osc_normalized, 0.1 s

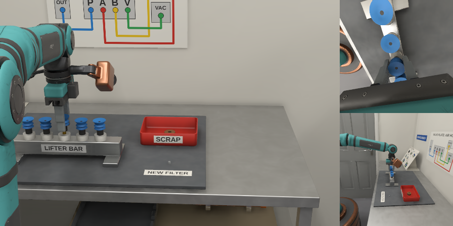R 626 280 105, 0 0 -100, 93 35 0, 31. Camera -323 -476 616, 84 39 -38, 42 -91 -1

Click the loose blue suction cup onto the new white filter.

[-0.001, 0.001, -0.005, 0.000, 0.000, 0.000, 0.61]
